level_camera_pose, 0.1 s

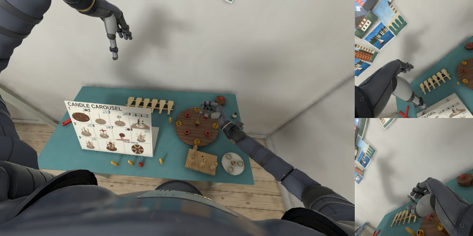R 129 551 405, -94 9 33, 32 -13 94, 26, tips 15 26 125, 21 67 126, 4 67 125, -12 68 122, -28 70 109. L -180 238 429, 0 100 0, -15 0 -99, 96, tips 15 12 123, 21 -106 124, 4 -106 125, -13 -107 122, -28 -104 102. Base. Camera 753, 0 85 53, 100 0 0
R532638351406509533532487594026t500500500i500500500m500500500r500500500l500500500 L455559357500600500485500401096t500500500i500500500m500500500r500500500l500500500 B500500500

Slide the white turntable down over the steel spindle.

R536637350r499501500
